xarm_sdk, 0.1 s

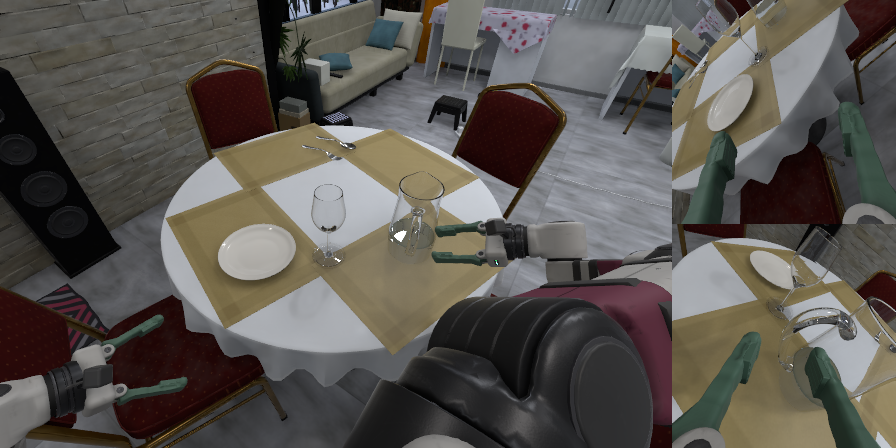R 205 -597 157, 89 20 -41, 32 -91 26, 46. L 493 -127 116, -17 -88 -44, -87 34 -35, 100. Camera 99 -68 659, 43 -60 -67, -81 -58 0
right.set_servo_cartesian([205.1, -597.0, 157.1, 147.7, -61.1, 48.5])
right.set_gripper_position(394)
left.set_servo_cartesian([492.6, -127.1, 115.6, -141.9, -55.8, -144.1])
left.set_gripper_position(850)

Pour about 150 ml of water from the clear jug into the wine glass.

right.set_servo_cartesian([215.5, -596.8, 152.1, 147.7, -61.1, 48.8])
left.set_servo_cartesian([492.6, -127.2, 115.4, -141.9, -55.8, -144.2])
